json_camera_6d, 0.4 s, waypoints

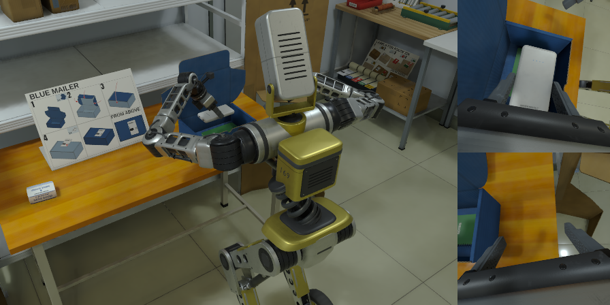R 201 -219 1925, -42 38 82, 73 -39 56, 110. L -53 -166 1812, 48 49 73, 56 48 -68, 68. Base. Camera 1792, 0 -82 -57
{"right": {"position": [0.201, -0.219, 1.925], "rotation": [-0.538, -0.836, 0.114, 0.729, -0.392, 0.562], "gripper": 0.110}, "left": {"position": [-0.053, -0.166, 1.812], "rotation": [0.679, -0.733, 0.046, 0.560, 0.476, -0.679], "gripper": 0.068}, "base": [0.000, 0.000, 0.000]}

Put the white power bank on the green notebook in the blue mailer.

{"right": {"position": [0.201, -0.219, 1.925], "rotation": [-0.537, -0.836, 0.113, 0.728, -0.392, 0.562], "gripper": 0.110}, "left": {"position": [-0.032, -0.178, 1.829], "rotation": [0.686, -0.726, 0.053, 0.560, 0.479, -0.676], "gripper": 0.053}, "base": [0.000, 0.000, 0.000]}
